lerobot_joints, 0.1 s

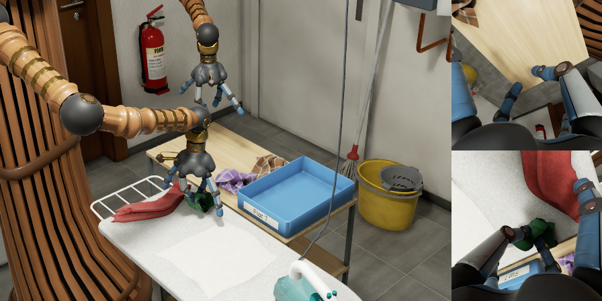R joints 18 72 -112 90 72 -77 -3, 592 -1 941, -6 -12 -99, 15 98 -13, 6, tips 0 0 176, 116 0 177, 1 26 176, -116 0 177. L joints 92 77 -116 132 63 -81 127, 417 411 1049, 0 0 -100, -15 -99 0, 34, tips 0 27 179, 146 0 157, 0 -27 179, -146 0 158. Torso joints 559. Base. Camera 1538 -1377 2124, -44 74 -52, 87 50 -2
{"right_j1.pos": 18.3, "right_j2.pos": 71.7, "right_j3.pos": -111.7, "right_j4.pos": 89.9, "right_j5.pos": 72.2, "right_j6.pos": -76.6, "right_j7.pos": -3.1, "right_grip.pos": 3, "right_thumb_x.pos": 0.0, "right_thumb_y.pos": 0.4, "right_thumb_z.pos": 176.1, "right_index_x.pos": 115.6, "right_index_y.pos": 0.0, "right_index_z.pos": 177.3, "right_middle_x.pos": 0.5, "right_middle_y.pos": 26.0, "right_middle_z.pos": 175.9, "right_ring_x.pos": -115.6, "right_ring_y.pos": 0.0, "right_ring_z.pos": 177.3, "left_j1.pos": 91.7, "left_j2.pos": 77.0, "left_j3.pos": -115.7, "left_j4.pos": 132.5, "left_j5.pos": 62.5, "left_j6.pos": -80.9, "left_j7.pos": 127.2, "left_grip.pos": 17, "left_thumb_x.pos": 0.0, "left_thumb_y.pos": 26.7, "left_thumb_z.pos": 178.7, "left_index_x.pos": 146.0, "left_index_y.pos": 0.0, "left_index_z.pos": 157.5, "left_middle_x.pos": -0.3, "left_middle_y.pos": -26.8, "left_middle_z.pos": 179.3, "left_ring_x.pos": -145.7, "left_ring_y.pos": 0.0, "left_ring_z.pos": 157.7, "t1.pos": 558.6, "forward.pos": 0.0, "left.pos": 0.0, "turn_left.pos": 0.0}

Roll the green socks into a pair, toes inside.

{"right_j1.pos": 12.7, "right_j2.pos": 71.9, "right_j3.pos": -112.0, "right_j4.pos": 85.0, "right_j5.pos": 73.7, "right_j6.pos": -81.3, "right_j7.pos": -2.6, "right_grip.pos": 0, "right_thumb_x.pos": 0.0, "right_thumb_y.pos": 19.4, "right_thumb_z.pos": 162.0, "right_index_x.pos": 115.5, "right_index_y.pos": 0.0, "right_index_z.pos": 177.3, "right_middle_x.pos": 0.5, "right_middle_y.pos": -1.9, "right_middle_z.pos": 159.7, "right_ring_x.pos": -115.5, "right_ring_y.pos": 0.0, "right_ring_z.pos": 177.4, "left_j1.pos": 91.7, "left_j2.pos": 77.1, "left_j3.pos": -115.7, "left_j4.pos": 132.5, "left_j5.pos": 62.6, "left_j6.pos": -80.8, "left_j7.pos": 127.2, "left_grip.pos": 18, "left_thumb_x.pos": 0.0, "left_thumb_y.pos": 26.7, "left_thumb_z.pos": 178.8, "left_index_x.pos": 146.4, "left_index_y.pos": 0.0, "left_index_z.pos": 157.4, "left_middle_x.pos": -0.3, "left_middle_y.pos": -26.7, "left_middle_z.pos": 179.3, "left_ring_x.pos": -146.0, "left_ring_y.pos": 0.0, "left_ring_z.pos": 157.4, "t1.pos": 558.5, "forward.pos": 0.2, "left.pos": -0.1, "turn_left.pos": 0.0}
